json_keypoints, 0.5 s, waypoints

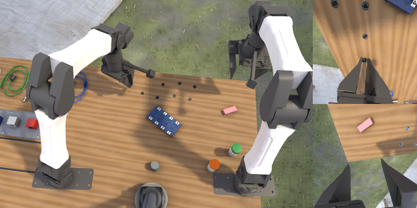R 396 -298 127, 6 2 -100, 3 100 2, 75. L 404 98 45, 0 0 -100, -89 46 -1, 14. Camera -74 -31 868, 44 3 -90, 4 -100 -2
{"right": {"points": [388.5, -301.2, 246.3, 394.3, -345.9, 125.4, 397.0, -250.9, 127.8]}, "left": {"points": [403.2, 98.8, 165.0, 388.5, 106.2, 44.9, 418.9, 90.5, 45.1]}}

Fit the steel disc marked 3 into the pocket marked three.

{"right": {"points": [388.5, -301.1, 246.3, 394.3, -345.8, 125.4, 397.0, -250.9, 127.8]}, "left": {"points": [332.0, 35.9, 192.8, 319.9, 46.4, 72.7, 345.2, 24.4, 72.9]}}
